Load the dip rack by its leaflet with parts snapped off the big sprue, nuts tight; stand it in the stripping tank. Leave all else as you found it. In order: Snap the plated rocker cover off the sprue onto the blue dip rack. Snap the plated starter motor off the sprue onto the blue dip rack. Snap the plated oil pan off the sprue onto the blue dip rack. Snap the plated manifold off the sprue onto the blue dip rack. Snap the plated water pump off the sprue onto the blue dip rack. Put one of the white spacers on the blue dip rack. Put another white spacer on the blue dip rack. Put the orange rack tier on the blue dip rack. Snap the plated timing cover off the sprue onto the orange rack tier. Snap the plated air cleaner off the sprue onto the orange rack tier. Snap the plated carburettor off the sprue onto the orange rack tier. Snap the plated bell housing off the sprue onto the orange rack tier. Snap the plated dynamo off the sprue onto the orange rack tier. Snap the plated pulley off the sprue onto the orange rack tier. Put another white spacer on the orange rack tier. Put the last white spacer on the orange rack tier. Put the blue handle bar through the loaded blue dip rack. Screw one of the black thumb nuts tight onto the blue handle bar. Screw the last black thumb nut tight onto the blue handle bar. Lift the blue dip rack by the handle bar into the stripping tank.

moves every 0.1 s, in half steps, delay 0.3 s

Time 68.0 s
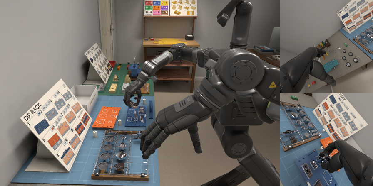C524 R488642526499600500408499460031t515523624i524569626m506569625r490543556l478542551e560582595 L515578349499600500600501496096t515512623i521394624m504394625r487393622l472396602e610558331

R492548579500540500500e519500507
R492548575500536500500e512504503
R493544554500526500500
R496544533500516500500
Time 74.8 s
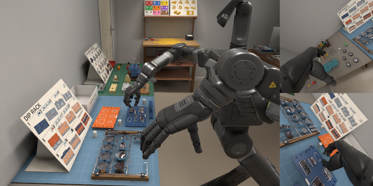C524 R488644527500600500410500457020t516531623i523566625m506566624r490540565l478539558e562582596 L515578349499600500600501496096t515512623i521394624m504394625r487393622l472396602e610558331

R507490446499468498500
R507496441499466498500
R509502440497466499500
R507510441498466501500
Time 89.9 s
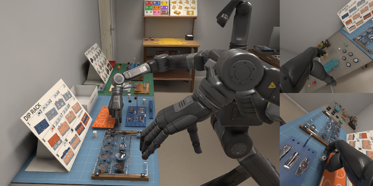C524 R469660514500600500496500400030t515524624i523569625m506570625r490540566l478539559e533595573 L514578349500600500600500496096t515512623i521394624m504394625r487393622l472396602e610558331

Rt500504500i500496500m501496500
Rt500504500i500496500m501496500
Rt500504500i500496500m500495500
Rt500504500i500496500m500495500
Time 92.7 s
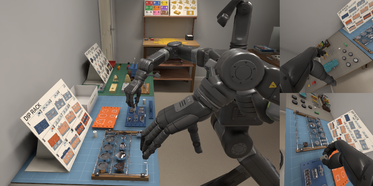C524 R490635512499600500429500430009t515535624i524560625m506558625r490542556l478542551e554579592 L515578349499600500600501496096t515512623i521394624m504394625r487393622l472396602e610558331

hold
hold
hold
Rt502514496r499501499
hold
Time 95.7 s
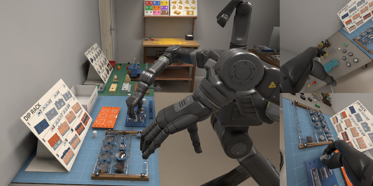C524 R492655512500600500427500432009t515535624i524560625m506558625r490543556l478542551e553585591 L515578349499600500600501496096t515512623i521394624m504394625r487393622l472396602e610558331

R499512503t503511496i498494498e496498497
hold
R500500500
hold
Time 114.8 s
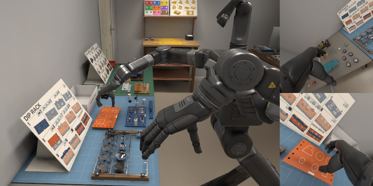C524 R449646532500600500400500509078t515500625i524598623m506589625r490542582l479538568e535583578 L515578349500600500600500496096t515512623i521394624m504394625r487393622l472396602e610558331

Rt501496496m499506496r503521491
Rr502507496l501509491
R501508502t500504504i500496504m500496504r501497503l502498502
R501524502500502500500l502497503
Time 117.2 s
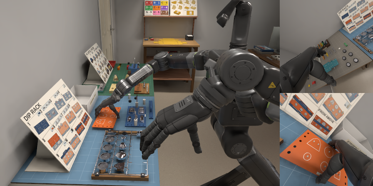C524 R449667532500600500400500510096t515479618i521613620m504611623r487612619l472605602e533592574 L515578349500600500600500496096t515512623i521394624m504394625r487393622l472396602e610558331

Rt500524507i500488504m500496500r500497501l500502499
R499500503i500487504m500493501r500496501
Rt499518504i500485505m500491501r500494502
Rt498518504r500495502
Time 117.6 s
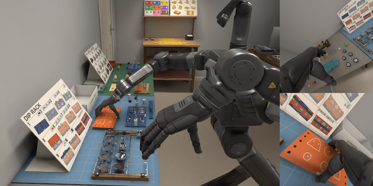C524 R449667532500600500400500510096t516482619i521613620m504611623r487612619l472603603e533592574 L515578349500600500600500496096t515512623i521394624m504394625r487393622l472396602e610558331

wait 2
R499498503
R501492502
R501482502499500503500t497518504r501494502
R503468501
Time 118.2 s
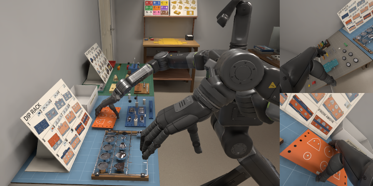C524 R449667532501600500400501510096t516482620i521613620m504611623r487612619l472604603e533592574 L515578349500600500600500496096t515512623i521394624m504394625r487393622l472396602e610558331

R518450505
R539434508500498500500
R566426513500496500500e549460552
R585430515e560462555
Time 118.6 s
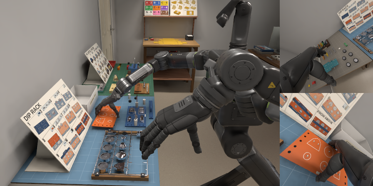C524 R449664532500600500400500510096t516482620i521613620m504611623r488612619l472604603e534591575 L514578349500600500600500496096t515512623i521394624m504394625r487393622l472396602e610558331

R593436517500496500500e570462557
R587442516499496498500
R570454513499496498500
R555468509t497517504r500494502
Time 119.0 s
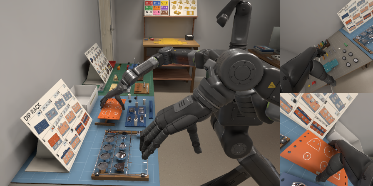C524 R460651534499600500400499508096t516482620i521613620m504611623r488612619l472604603e542585584 L514578349500600500600500496096t515512623i521394624m504394625r487393622l472396602e610558331

R555482509501496497500
R561490511
R559500512499496498500
R546508509
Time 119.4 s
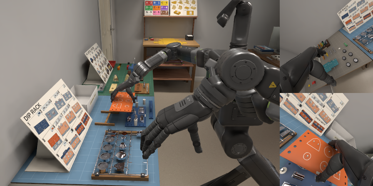C524 R474642537499600500400499506096t516482620i521613620m504611623r488612619l472604603e553580592 L515578349499600500600501496096t515512623i521394624m504394625r487393622l472396602e610558331

R527508505
R512504501
R501502502
hold
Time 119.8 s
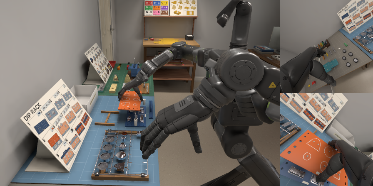C524 R485642539500600500400500504096t515481620i521612620m504611623r488612619l472604603e562580596 L515578349499600500600501496096t515512623i521394624m504394625r487393622l472396602e610558331

hold
hold
Rt497517503i500485504m501492501
hold
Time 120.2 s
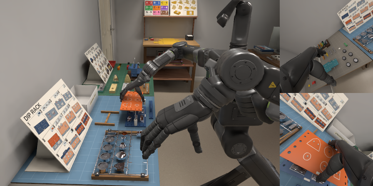C524 R486643539500600500400500504096t515481620i521612620m504611623r488612619l472604603e563580597 L515578349500600500600500496096t515512623i521394624m504394625r487393622l472396602e610558331

hold
hold
hold
R497498499
hold
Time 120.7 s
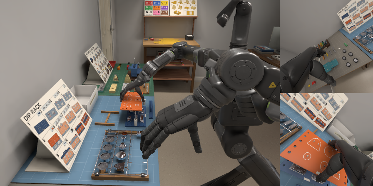C524 R487643539500600500400500504096t515482620i521612620m505611623r488612619l472604603e563580597 L515578349499600500600501496096t515512623i521394624m504394625r487393622l472396602e610558331

Rt497515503i500484505m500491502
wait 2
R513500500502498499500
R527502500501498497500
R531504500501498497500
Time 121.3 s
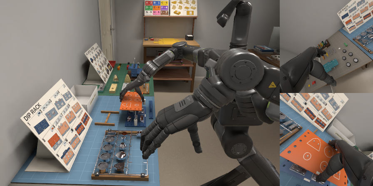C524 R486643539500600500400500504096t515482620i521612620m504611623r488612619l472604603e563580596 L515578349499600500600501496096t515512623i521394624m504394625r487393622l472396602e610558331

R525506501501498497500
R513512500
R504516500
R500518500t497514502r501493502
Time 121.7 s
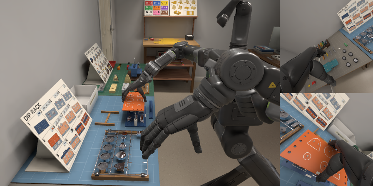C524 R489643539501600500400501503096t515482620i521612620m504611623r488612619l472604603e565580597 L515578349500600500600500496096t515512623i521394624m504394625r487393622l472396602e610558331

R498516501
R498510501
R498504501t496513503i499483506
hold
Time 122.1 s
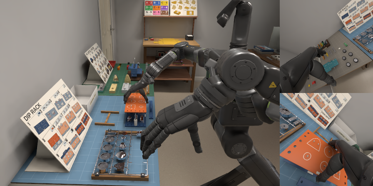C524 R492646539502600501400502502096t515482620i521612620m504611623r488612619l472604603e566581598 L515578349499600500600501496096t515512623i521394624m504394625r487393622l472396602e610558331

hold
hold
hold
Rt497515503i500484504m500493501r500495502
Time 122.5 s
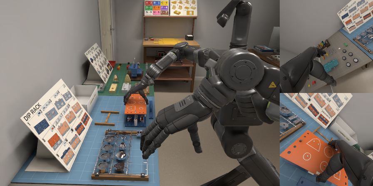C524 R492647539502600501400502502096t515481620i521612621m504610624r488611619l472604603e566582597 L515578349499600500600501496096t515512623i521394624m504394625r487393622l472396602e610558331

hold
hold
R498512501
R498526501r500493502
R500536500
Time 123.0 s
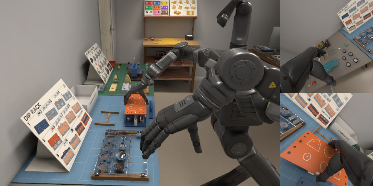C524 R492647539502600501400502502096t515481620i521612621m504610624r488611620l472604603e566582597 L515578349499600500600501496096t515512623i521394624m504394625r487393622l472396602e610558331

R500536500e492504497
R498534501
R498530501
R500524500
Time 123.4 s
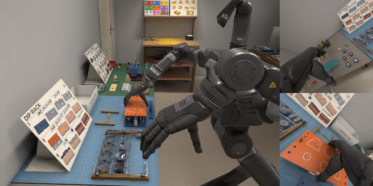C524 R492652539502600501400502502096t515481620i521612621m504610624r487611620l472604603e565583597 L515578349499600500600501496096t515512623i521394624m504394625r487393622l472396602e610558331

R500518500
hold
hold
hold
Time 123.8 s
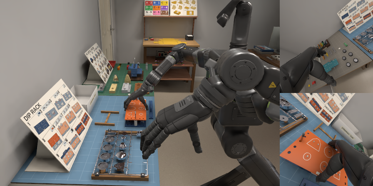C524 R492657539502600501400502502096t515481620i521612621m504610624r487611620l472604603e564584596 L515578349499600500600501496096t515512623i521394624m504394625r487393622l472396602e610558331

R499500503t498510502i500487504m501494501r501495502
Rt499503501i500496502m500498500r500498501
Rt500499500i500501500m500501500r500501500
R500500500t500499499i500501499m500501499r500501499l500501499
Rt500498499i500501499m500502499r500502498l500502498
Rt500498498i500502498m500502498r500502498
Rt499496497i500506496m500507495r500507495l499509494
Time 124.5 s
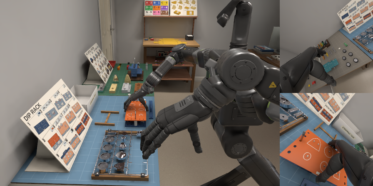C524 R492659539502600501400502502096t515481620i521613620m504611623r488612620l472604603e564585596 L515578349499600500600501496096t515512623i521394624m504394625r487393622l472396602e610558331

Rt499492494i500509493m500510492r500510493l499514490
Rt499494496i500506496m500508494r500508494
Rl500507494
R498496501t500500499l500505496
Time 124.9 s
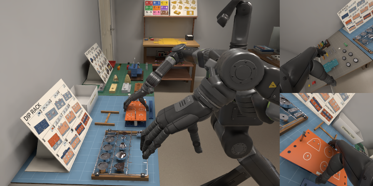C524 R492659539502600501400502502096t515477618i521616618m504614621r487615617l472604602e564585596 L515578349499600500600501496096t515512623i521394624m504394625r487393622l472396602e610558331

R498478501
R498454501
R498432501
R498424501t502499500
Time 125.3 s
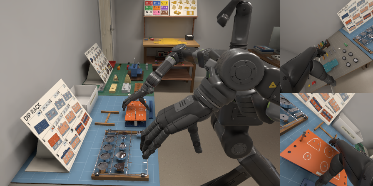C524 R492659539502600501400502502096t515471613i521622614m504622615r487623611l472616593e564585596 L515578349499600500600501496096t515512623i521394624m504394625r487393622l472396602e610558331

R498430501
R500444500
R500468500
R498486501
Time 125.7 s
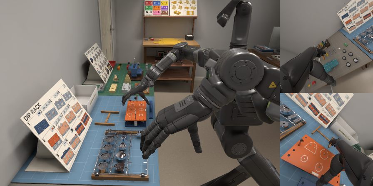C524 R492648539502600501400502502096t513472614i521622614m504622615r487623611l471619591e566581597 L515578349499600500600501496096t515512623i521394624m504394625r487393622l472396602e610558331

hold
hold
hold
Ri500499501
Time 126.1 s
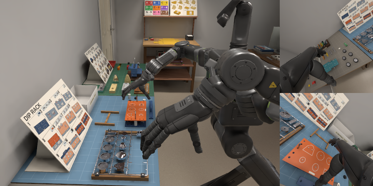C524 R492640539502600501400502502096t515471614i521622614m504622615r487623611l471619591e567579598 L515578349499600500600501496096t515512623i521394624m504394625r487393622l472396602e610558331

Rt500504503i501495504m500498502r500491504l500499501
Rt501509506i502490507m501493505r500459505l501480513
Rt500513508i502487508m502487508r501425481l505440511
Rt500513506i502489506m502486508r502430456l507424483
Rt501509504i501492504r501459452l506444459
Rt500505502r501489474l503477459
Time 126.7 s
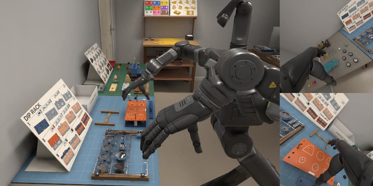C524 R492640539502600501400502502096t515477618i522616619m505618618r488597617l472608599e567579598 L515578349499600500600501496096t515512623i521394624m504394625r487393622l472396602e610558331

Rr501499491l501497482
Rr500501497
Rr500500498l500500498
R497500490500496500500t500505501i500491501m500493500r500500498l500501497
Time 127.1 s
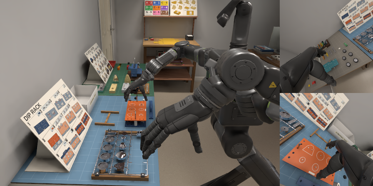C524 R492640539502600501400502502096t515488623i524606624m506606625r490540570l478539564e567579598 L515578349499600500600501496096t515512623i521394624m504394625r487393622l472396602e610558331

R494498469500488500500t500511501i500485501m500488500
R487498442500476500500t500511501i500486501m500487500
R484496417499466498500t500512500i500488500m500487500e440496476
R481496400499460498500t500512500i500488500m500487500
R480494394500458500500t500512500m500488500
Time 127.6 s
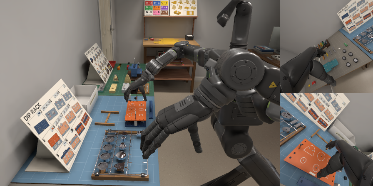C524 R492640536502600501400502499091t515493624i524597625m506600625r490540566l478539560e565580597 L515578349499600500600501496096t515512623i521394624m504394625r487393622l472396602e610558331

R481498391498458501500t500506500i500495500m500495500
R484502392498458501500t500504500i500498500m500496500
R482508393498456501500t500499500m500500501e426500447
R482512393498456501500t500507500i500496500m500496500r500500499l501500499
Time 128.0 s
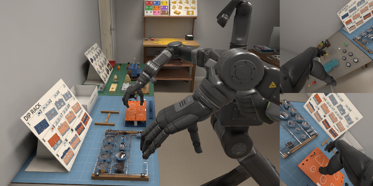C524 R489640519502600502403502474060t515508624i524582625m506584625r490540566l478540560e552579592 L515578349499600500600501496096t515512623i521394624m504394625r487393622l472396602e610558331

R482516393498456501500t500502500i500499500m500499500r501500500
R482518393498458501500t500505500i500498500m500497499r500500499
R482518393498458501500t500499500i500502500m500501500r500500501
R482518393498458501500
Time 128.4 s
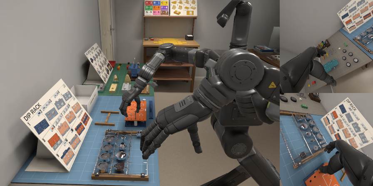C524 R486641497501600501415502448054t515511624i524579625m506581626r490540566l479540560e538580581 L515578349499600500600501496096t515512623i521394624m504394625r487393622l472396602e610558331

R482518393498456501500t500499500e444508416
R483518395498456501500e449506412
R483518395498458501500e453510407
R484518392498458501500e459520402
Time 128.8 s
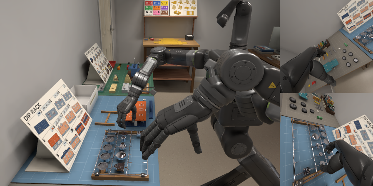C524 R483645476501600501433502425050t515514624i524579625m506580625r490540566l479539559e525583567 L515578349500600500600500496096t515512623i521394624m504394625r487393622l472396602e609558331

R482518393498458501500e466526397
R482516393496456502500e474532390
R483518395496456502500e481536387
R485518399498458501500
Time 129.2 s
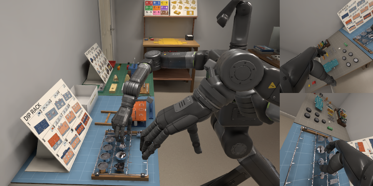C524 R480649455501600501458502409051t515514624i524580625m506580625r490540567l479539559e516585548 L515578349500600500600500496096t515512623i521394624m504394625r487393622l472396602e609558331

R487524418499466503500
R493530444499476503500
R496536473499488503500
R498538492
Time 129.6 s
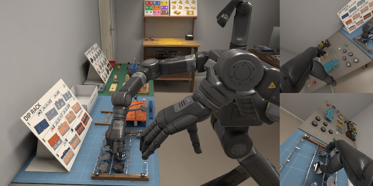C524 R476652434501600500485501401051t515514624i524580625m506580625r490540567l479539559e512591526 L514578349500600500600500496096t515512623i521394624m504394625r487393622l472396602e609558331

R498534501
R501524502
R501514502
R501506502
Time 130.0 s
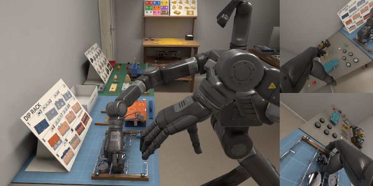C524 R475659426500600500496500400051t515514624i524580625m506580625r490540567l479539559e514597515 L515578349500600500600500496096t515512623i521394624m504394625r487393622l472396602e609558331

hold
hold
Rt500503500i500498500m500497500
Rt500505500i500495500m500495500
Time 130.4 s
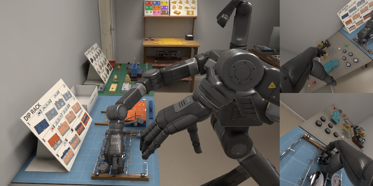C524 R475662426500600500496500400051t515514624i524579625m506580625r490540567l479539559e514600515 L515578349500600500600500496096t515512623i521394624m504394625r487393622l472396602e609558331

Rt500505500
Rt500505500m500495500
Rt500504500i500495500m500495500
Rt500499500m500495500
Rt500498500i500495500m500495500
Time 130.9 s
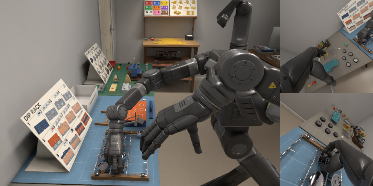C524 R475662426500600499496499400044t515518624i524578625m506576625r490540567l479539559e514600515 L515578349500600500600500496096t515512623i521394624m504394625r487393622l472396602e609558331

Ri501500500m500498500
Rt501512498i500495499m500495498r500500498
Rt502525494i499490498m500490496r500500497l500500497
Rt503532490i498485496m500486494
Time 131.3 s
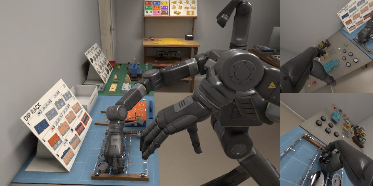C524 R475663426500600500496500400039t515519625i524573625m506571625r490540567l479539559e514600515 L514578349500600500600500496096t515512623i521394624m504394625r487393622l472396602e609558331

Rt502525493i498488497m500488496r500500497
Rt502526492i498485496m499486495r500500497l501500498
Rt502529491i498484497m499485495l501501498
Rr500500497l501501498
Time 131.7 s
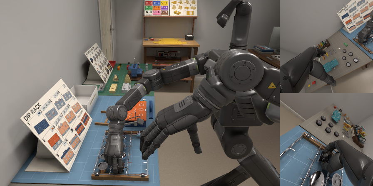C524 R475663426500600500496500400033t516523624i524572625m506570625r490540564l479540557e514600515 L514578349500600500600500496096t515512623i521394624m504394625r487393622l472396602e609558331

Rr500500497l500500498
Ri499485496l500500498
Rr500501497l500500498
hold
hold
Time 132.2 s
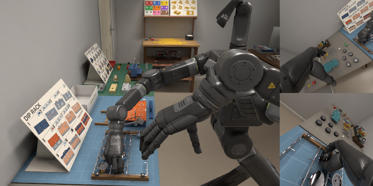C524 R475663426500600500496500400032t516523624i523571625m506569625r490540560l479540554e514600515 L514578349500600500600500496096t515512623i521394624m504394625r487393622l472396602e609558331

R503490501500498500500t501529490r499501499l500501499
R501484502
R501474502
R503468501r500501499l500501499
R503474501t502529490i498483495m500485494
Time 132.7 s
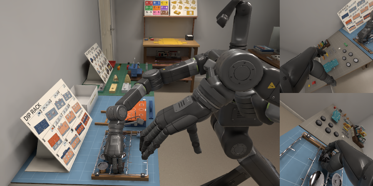C524 R475663426500600500496500400032t516523624i524571625m506569625r490541557l479541552e514600515 L514578349500600500600500496096t515512623i521394624m504394625r487393622l472396602e609558331

hold
hold
hold
hold
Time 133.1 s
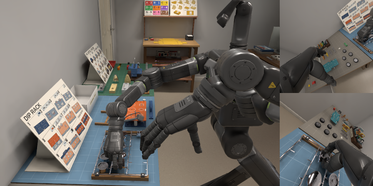C524 R475659426500600500496500400028t514526624i524570625m506567625r490542556l478542551e514598515 L515578349500600500600500496096t515512623i521394624m504394625r487393622l472396602e609558331

hold
R502498504
Rt505529490r500501500
R498490510t504524493i498487497m500488496
R493476521t504520495i498489498m500490497e494480516
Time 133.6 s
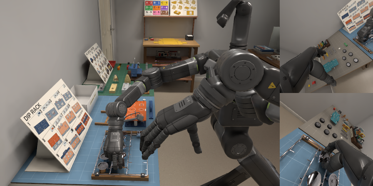C524 R475659426500600500497500400028t514526624i524569625m506567625r490542556l478542551e514598515 L515578349500600500600500496096t515512623i521394624m504394625r487393622l472396602e609558331

R483468548500502500500t502517496i498491498m500492498
R473474582t502515497m499493498
R468484609500504500500t501514497i499492498
R467488620499504498500t501513497m500494498
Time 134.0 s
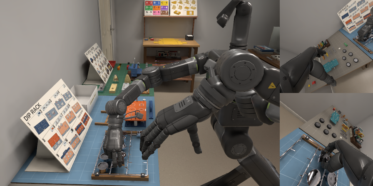C524 R474656428500600500497500400029t515525624i524570625m507567625r490543556l478542551e513597517 L514578349500600500600500496096t515512623i521394624m504394625r487393622l472396602e609558331

R471488625499504498500t501512497e512492585
R476488625500504500500i499493498m500495498
R485488625500504500500i499494499
R495488627500504500500t501512498
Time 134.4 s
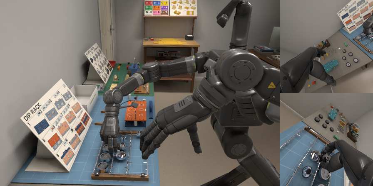C524 R468653448500600500494500400029t515524624i524570625m506567625r490543556l478542551e514595531 L514578349500600500600500496096t515512623i521394624m504394625r487393622l472396602e609558331

R506488628500504500500t501511498m500496499e535492592
R514488626502504499500e542488591
R524488624502504499500e547486588
R532488622499504498500e556490588
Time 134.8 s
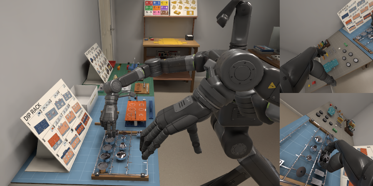C524 R465651472499600499491499400029t515524624i524570625m506567625r490543556l478542551e518594549 L514578349500600500600500496096t515512623i521394624m504394625r487393622l472396602e609558331

R540488620499504498500e564490587
R548490619e572490585
R555490614502504499500e576488579
R558494607e579488573
